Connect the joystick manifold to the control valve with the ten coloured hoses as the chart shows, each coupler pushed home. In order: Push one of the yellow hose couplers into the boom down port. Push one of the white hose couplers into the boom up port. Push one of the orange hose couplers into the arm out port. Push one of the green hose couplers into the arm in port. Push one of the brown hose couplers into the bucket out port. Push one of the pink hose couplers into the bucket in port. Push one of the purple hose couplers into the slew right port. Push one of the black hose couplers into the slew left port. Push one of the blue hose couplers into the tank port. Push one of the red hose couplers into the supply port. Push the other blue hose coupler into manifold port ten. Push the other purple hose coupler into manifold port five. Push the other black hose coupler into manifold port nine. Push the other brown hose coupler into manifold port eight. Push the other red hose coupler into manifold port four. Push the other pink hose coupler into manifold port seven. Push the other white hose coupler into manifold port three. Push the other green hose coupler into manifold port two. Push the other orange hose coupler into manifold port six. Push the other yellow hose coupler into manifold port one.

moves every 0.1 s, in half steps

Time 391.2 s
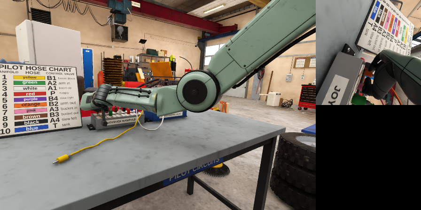C510 R424545445505538592401494508013t521534629i523578630m508553582r487551572e525509350

Rt501500500i500500501m500500507r500499506
Ri500499500m500499506r500498505
Rm500499505r500498504
Rr500499503
hold
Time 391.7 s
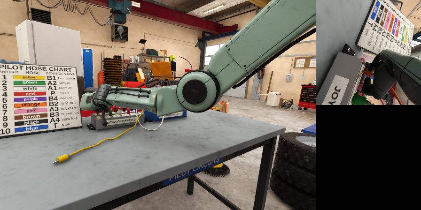C510 R423545445505538592401494508011t522535628i523578631m508552589r487549579e525509350

hold
R496496502494500496500
R494494500488500492500
hold
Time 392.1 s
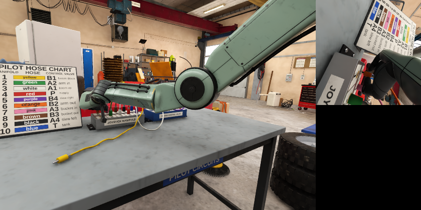C510 R423544445507542591400498508011t522535628i523578631m508552589r487549580e524508350

hold
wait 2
Rt500503500i500496500
Rt501504500i501495500
Ri501495500
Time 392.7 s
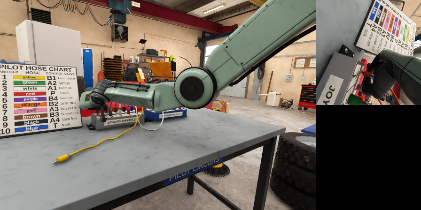C510 R423544445507542590400498508008t522537629i524575631m508552589r487549580e524508351

Rt500498500i500495500
Ri500495500
Ri501495500
Ri501495500
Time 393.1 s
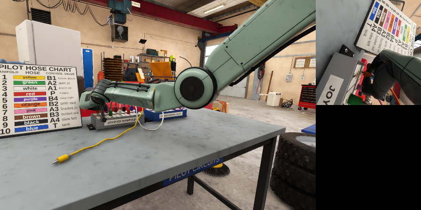C510 R423544445507542590400498508007t522535629i524569631m508552589r487549580e524508351

Ri500499500
Rt501509497i501493496m500500498r500500498
Rt502518492i503485490m500500496r500500496
Rt503524489i505480486
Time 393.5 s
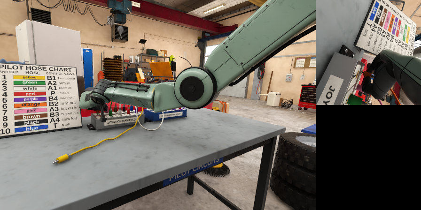C510 R423544445507542590400498508003t522538628i525567630m508552587r487549578e524508351

Rt503521490m500500496r500500496
R500498500t503522489i505478486m500500496r500500497
Rm500500496r500500497
Rm500500496r500501497
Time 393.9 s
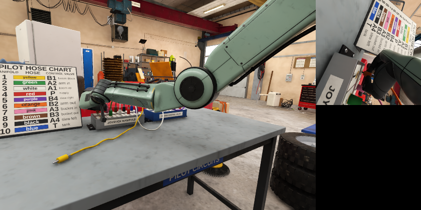C510 R423544445507542590400498508002t522539627i525567630m508552582r487549574e524508351

Rm500500496r500501497
hold
Rm500500497r500501497
hold
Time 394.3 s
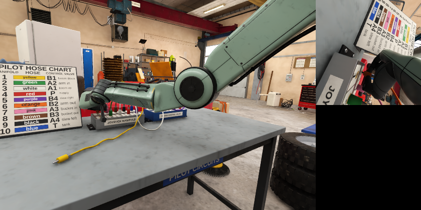C510 R423544445507542590400498508001t522539628i525567630m508553578r487550570e524508351

Rm500501498r500501497
hold
hold
hold
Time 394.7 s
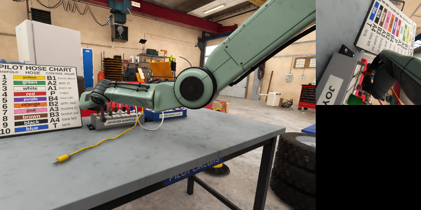C510 R423544445507542590400498508002t522539628i525567630m508553576r487551567e524508351

R498500501
hold
hold
hold
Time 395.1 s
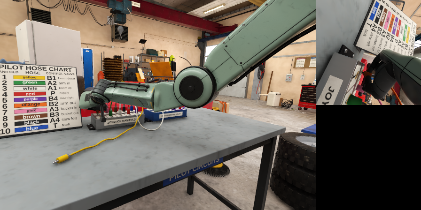C510 R422544445507542590400498508002t522539627i525567630m508554576r487551567e523507351

R502506499500500504500
R501514497499500509500
R504518498500500511500
R504522500500500511500
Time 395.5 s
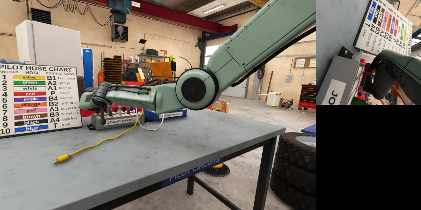C510 R422545445504542591401491508001t520540627i525567630m508554576r487551567e524508350

R503524501501500508500
R504526500500500506500
R504530500500500506500
R505532502500500504500
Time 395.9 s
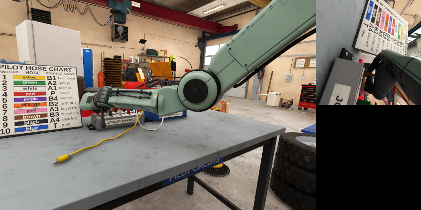C510 R422546445501542591402484508001t518540627i525567630m508554576r487551567e525509350

R505532502
R504528500500500500500
R504528500
hold
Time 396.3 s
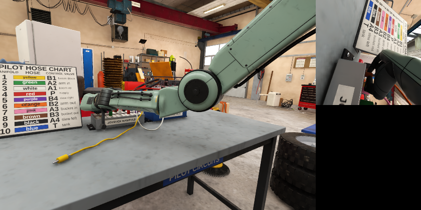C510 R422547445500542591402482508001t518540627i525567630m508554576r487551567e526509350

hold
R504522500499500492500
R503516501499500487500
R503508501499502483500
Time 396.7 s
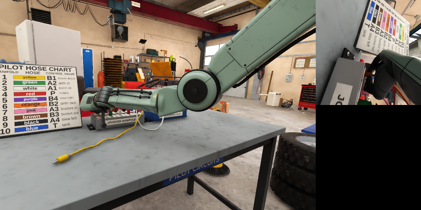C510 R422547445502542591401488508001t519540627i525567630m508554576r487551567e525509350

R501500502499502481500
R500496500499500483500
R500492500500500489500
R500492500500500494500
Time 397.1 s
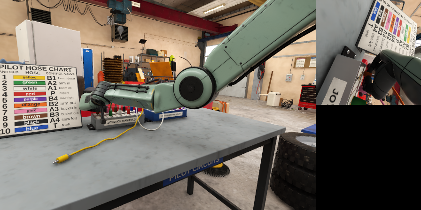C510 R422546445507543590400498509002t522539627i525567630m508554576r487551567e524508351

hold
hold
Rt502522489r500501500
hold
Rt501511495i503488494
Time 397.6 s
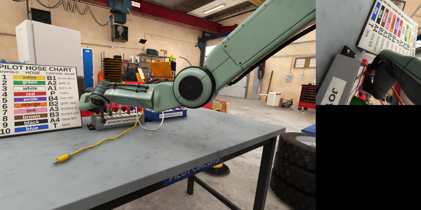C510 R422546445507543590400499508002t522539628i525567630m508554576r487552567e523507351

Rt501500500i500499500r500499500
Rt500499500i499500500
hold
Rt499499499i499500499
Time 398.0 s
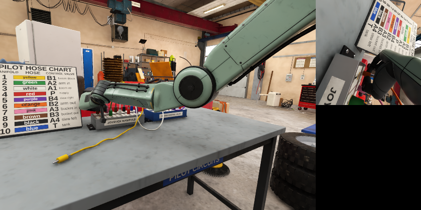C510 R422545445507542590400498508005t523537628i525569632m508554576r487551567e523507351

Ri500500499
Rt499495500i499504499m500500501r500500501
Rt500493501i499510499m500499506r500498506
Rt500495500i499510499m500498509
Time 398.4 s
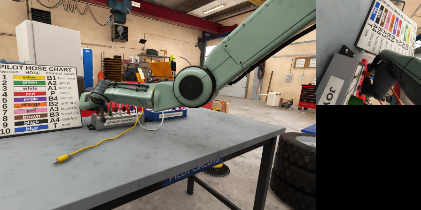C510 R422545445507542590400498508014t522531629i524575630m508553580r487549571e523507351

Rt501500500i499505500m500499509r500499507
Rt500503500m500500507r500500507
Rt500504501
Rt500503500m500501503
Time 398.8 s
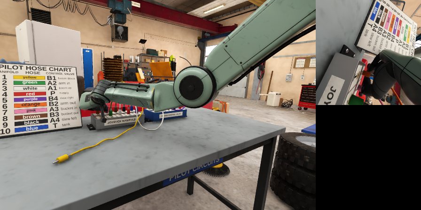C510 R423545445507543590400498508012t522534629i523577630m508552588r487549579e523507351

hold
Rr500500501
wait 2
R499496492
R497490484
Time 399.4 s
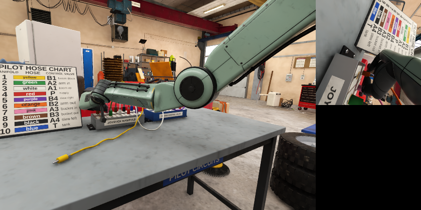C510 R423545444507543590400498509010t522535628i523577630m508553590r487549580e524508351

R498478468498500501500
R497466451494500502500i500502501
R503468434480504504500
R509476418466506506500
